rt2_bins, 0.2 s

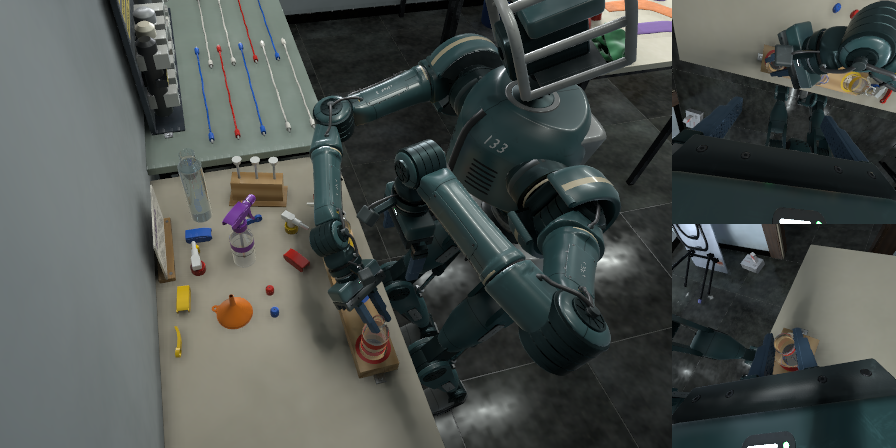R 361 203 152, -38 60 -70, 85 53 -1, 26. L 332 166 352, 0 0 -100, 0 -100 0, 110. Base. Camera 623 652 1087, -20 -60 -78, -96 27 4

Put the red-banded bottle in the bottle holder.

0 128 128 123 128 128 128 206 128 128 128 128 128 128 0 128 128 128
